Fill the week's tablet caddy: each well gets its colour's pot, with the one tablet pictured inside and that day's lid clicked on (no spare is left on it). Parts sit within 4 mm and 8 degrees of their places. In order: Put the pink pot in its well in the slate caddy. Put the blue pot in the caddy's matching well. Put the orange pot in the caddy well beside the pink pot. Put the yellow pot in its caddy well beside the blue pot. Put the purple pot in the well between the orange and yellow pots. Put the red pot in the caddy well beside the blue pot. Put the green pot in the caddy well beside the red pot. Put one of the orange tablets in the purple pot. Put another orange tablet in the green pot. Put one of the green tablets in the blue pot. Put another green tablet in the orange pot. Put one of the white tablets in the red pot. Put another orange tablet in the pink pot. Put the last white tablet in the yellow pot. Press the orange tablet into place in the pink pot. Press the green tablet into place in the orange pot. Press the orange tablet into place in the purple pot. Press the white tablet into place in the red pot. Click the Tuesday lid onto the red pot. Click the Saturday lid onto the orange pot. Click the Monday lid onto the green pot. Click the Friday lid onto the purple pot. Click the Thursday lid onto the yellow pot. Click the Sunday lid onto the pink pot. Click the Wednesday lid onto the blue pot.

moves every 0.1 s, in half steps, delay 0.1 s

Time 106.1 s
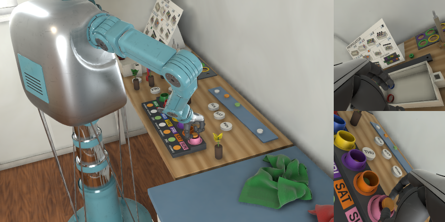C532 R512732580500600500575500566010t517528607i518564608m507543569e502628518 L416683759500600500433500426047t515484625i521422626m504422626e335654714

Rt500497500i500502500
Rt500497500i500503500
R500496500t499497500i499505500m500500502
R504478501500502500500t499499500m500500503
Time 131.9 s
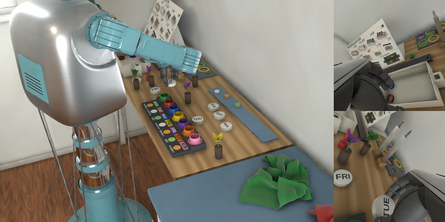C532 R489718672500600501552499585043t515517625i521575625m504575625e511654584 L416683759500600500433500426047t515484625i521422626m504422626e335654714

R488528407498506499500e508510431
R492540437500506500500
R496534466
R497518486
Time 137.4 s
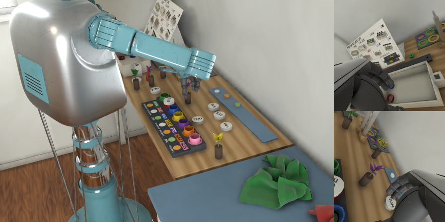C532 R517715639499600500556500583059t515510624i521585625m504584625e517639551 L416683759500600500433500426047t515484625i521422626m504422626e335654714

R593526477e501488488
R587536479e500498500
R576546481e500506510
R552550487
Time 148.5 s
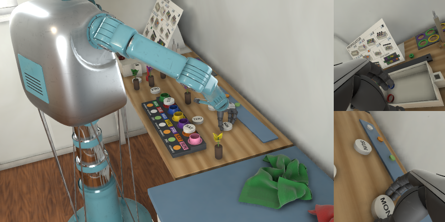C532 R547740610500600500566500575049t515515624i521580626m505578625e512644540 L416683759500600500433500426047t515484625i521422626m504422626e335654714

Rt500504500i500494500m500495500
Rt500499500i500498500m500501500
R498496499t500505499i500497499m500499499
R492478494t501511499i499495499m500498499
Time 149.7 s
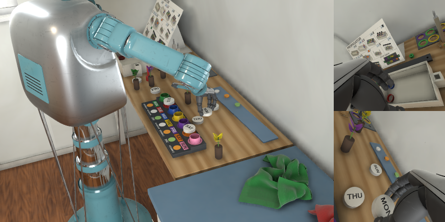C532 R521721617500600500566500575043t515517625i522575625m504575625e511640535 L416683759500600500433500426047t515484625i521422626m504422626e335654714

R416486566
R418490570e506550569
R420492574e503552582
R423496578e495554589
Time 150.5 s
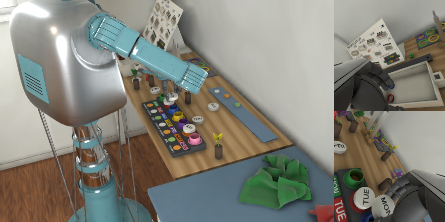C532 R488719649500600500566500575043t515517625i522575625m504575625e508661570 L416683759500600500433500426047t515484625i521422626m504422626e335654714

R461522589e464530589
R483526575e471518567
R501526556e480508544
R507518529e491504520
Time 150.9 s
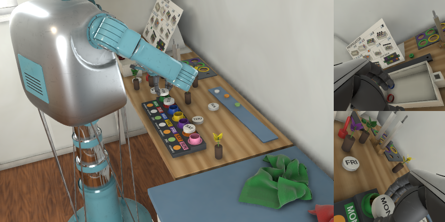C532 R481724667500600499566501575043t515517625i522575625m504575625e501666586 L416683759500600500433500426047t515484625i521422626m504422626e335654714

Re497502505
hold
R500500500
hold
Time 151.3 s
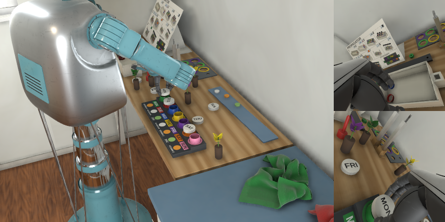C532 R482725669500600500566500575043t515517625i522575625m504575625e501666586 L416683759500600500433500426047t515484625i521422626m504422626e335654714

R501504498
R499506497
R499510497
R500510500
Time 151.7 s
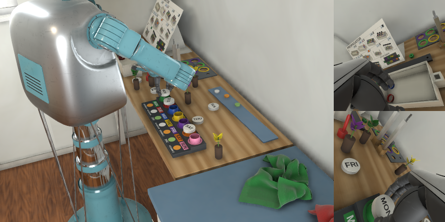C532 R482727669500600500566500575043t515517625i522575625m504575625e501666586 L416683759500600500433500426047t515484625i521422626m504422626e335654714

R502512501
R500512500
R500510500
hold
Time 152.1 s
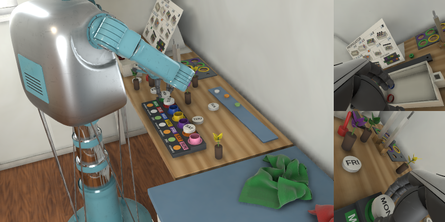C532 R482729669500600500566500575043t515517625i522575625m504575625e500667586 L416683759500600500433500426047t515484625i521422626m504422626e335654714

hold
hold
Rt500508499i500495500m500497500
R500498500t500501500i500499500m500499500
Rt500499500i500501500m500501500
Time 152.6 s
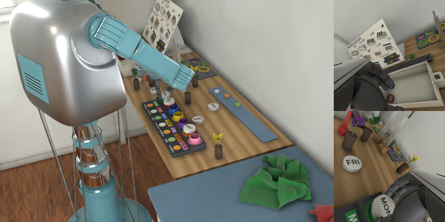C532 R482729669500600500566500575044t515516625i522576626m504575626e500667586 L416683759500600500433500426047t515484625i521422626m504422626e335654714

Rt500498500i500501500m500501500
Rt500498500i500502500m500502500
R500498500t500498500i500503500m500503500
R500488500t500497500i500504500m500504500
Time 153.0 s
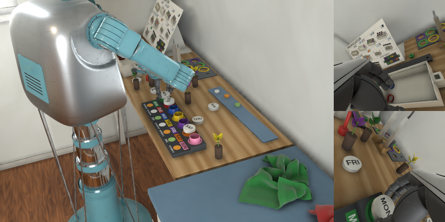C532 R482729669500600500566500575048t515514625i522577625m504577625e500667586 L416683759500600500433500426047t515484625i521422626m504422626e335654714

R498478499t500498500m500504500
R495476494
R487482487
R476496474i499501500e501502488
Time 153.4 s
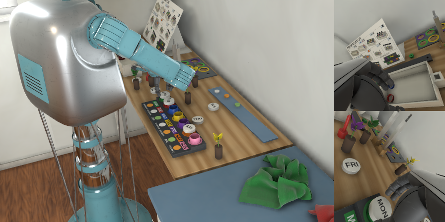C532 R481725668500600500566500575054t515512625i522581625m504581625e501667585 L416683759500600500433500426047t515484625i521422626m504422626e335654714

R468510466500502500500e497508483
R476518474t500501500
R490524490500500500500
R500524500
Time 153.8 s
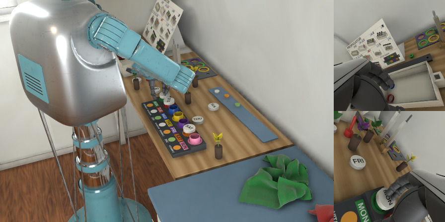C532 R477726663500600500567500575054t515512625i521581625m504581625e500668583 L416683759500600500433500426047t515484625i521422626m504422626e335654714

R499528497
R498528496
Rm500503501
Ri501503501
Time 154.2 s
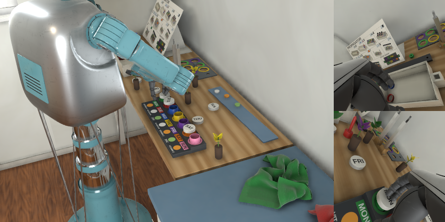C532 R477727663502600503566496575052t515512625i520579625m504579624e499669582 L416683758500600500433500426047t515484625i521422626m504422626e335654714

Rm501504502
R499524494i501504501m501505502
R499506494i502504501
R498488496i501504501
R499466502i501503500m500504501
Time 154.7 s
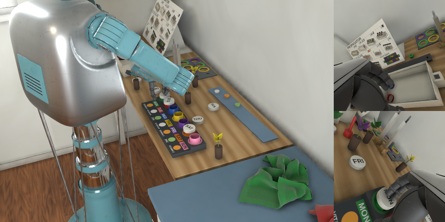C532 R476727663501600502566498575054t515513625i522582626m505582626e500669582 L416683759500600500433500426047t515484625i521422626m504422626e335654714

R499450512i500499500m499500500
R495450533i499498500m500498500e506482538
R491458556t500497500i499501500m500500499e496484560
R488472581e478488575
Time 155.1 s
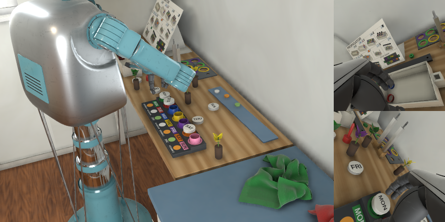C532 R476717667500600500566500575055t515513625i521582626m504583626e501665589 L416683758500600500433500426047t515484625i521422626m504422626e335654714

R485486596e465490583
R482504601e454492585
R482518601e446492579
R484536591e441496569
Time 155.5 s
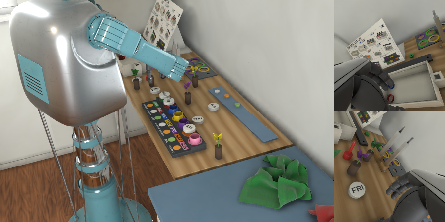C532 R472716687500600499566501575059t515510625i521584626m504584625e491663607 L416683759500600500433500426047t515484625i521422626m504422626e335654714

R487550576e440500556
R492558550e449506536
R496556527e462508520
R499536509
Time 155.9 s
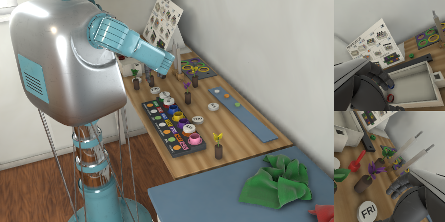C532 R470726702500600499566501575059t515510625i521584626m504584625e480664617 L416683759500600500433500426047t515484625i521422626m504422626e335654714

R499514502
hold
hold
hold
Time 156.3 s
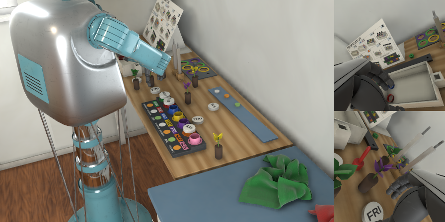C532 R470729702500600500566500575059t515510625i521584626m504584625e479664617 L416683759500600500433500426047t515484625i521422626m504422626e335654714

hold
R500522500
R500542500
R500546500
R500538500t500502500i500498500m500497500
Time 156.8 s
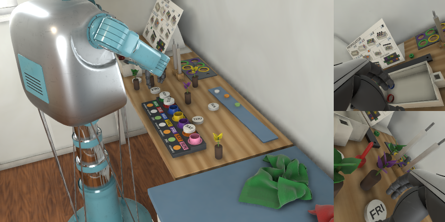C532 R470735702500600500566500575059t515510625i521584626m504584625e476666617 L416683759500600500433500426047t515484625i521422626m504422626e335654714

R500526500t500505500i500496500m500495500
R499514502
Rt500504500i500496500m500495500
Rt500504500i500495500m500495500
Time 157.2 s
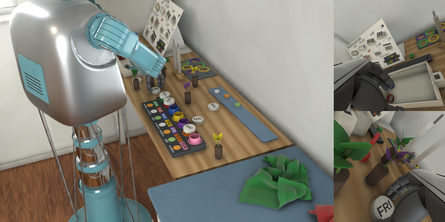C532 R470740703500600500566500575051t515514625i521581626m504580625e474667617 L416683759500600500433500426047t515484625i521422626m504422626e335654714

R501500498t500504500i500495500m500495500
Rt500504500i500495500m500495500
Rt500499500i500494500m500501500
R500496500t500504499i500497499m500499499
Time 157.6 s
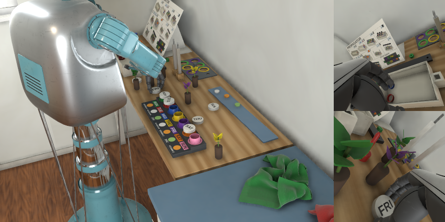C532 R470740702500600500566500575045t515515625i521576626m504575626e474667617 L416683759500600500433500426047t515484625i521422626m504422626e335654714

R501474496t500510498i500495499m500498499
R506450487t501516497i500493498m500495499
R515438464500498500500t501514498m500496499e564492463
R522440440500496500500i500491498m500495499e579494445
